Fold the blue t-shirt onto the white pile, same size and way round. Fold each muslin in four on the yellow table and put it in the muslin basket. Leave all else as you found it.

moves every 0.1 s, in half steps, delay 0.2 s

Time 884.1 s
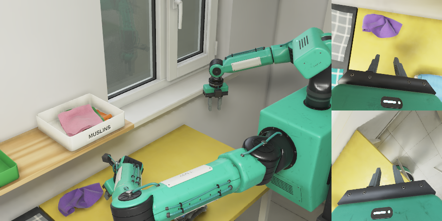C529 R558745688500600500598500521034e646663672 L449753545463584540574500567042e482675435

hold
L494502499
L486506497
L480512499
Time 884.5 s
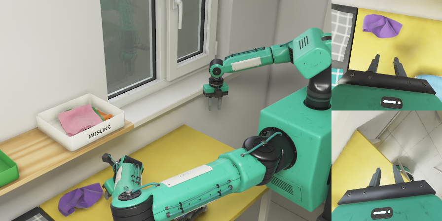C529 R558745688500600500598500521034e646663672 L449753545463584540574500567042e482675436

L471514500
L467516501
L463518499
L458518499
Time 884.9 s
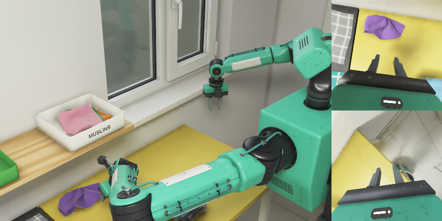C529 R558745688500600500598500521034e646663672 L444755545464584540574500567042e481675437

L455518502
L453518503
L453518503
L452518504
